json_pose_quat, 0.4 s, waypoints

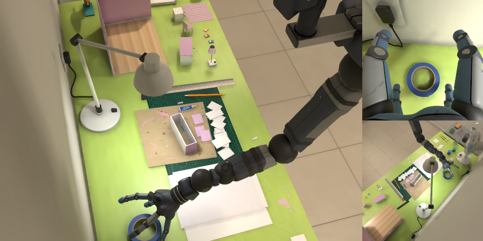R 636 50 110, 83 7 -55, -33 -74 -59, 150, tips 0 -86 147, 86 0 147, 0 101 138, -101 0 138. Base. Camera 665 673 1499, -15 -57 -81, -97 26 0
{"arm": {"position": [0.636, 0.050, 0.110], "rotation": [0.199, -0.826, 0.304, -0.431], "gripper": 0.150, "thumb": [0.000, -0.086, 0.147], "index": [0.086, 0.000, 0.147], "middle": [0.000, 0.101, 0.138], "ring": [-0.101, 0.000, 0.138]}, "base": [0.000, 0.000, 0.000]}

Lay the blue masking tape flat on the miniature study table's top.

{"arm": {"position": [0.655, 0.050, 0.074], "middle": [0.000, 0.102, 0.139], "ring": [-0.102, 0.000, 0.139]}}
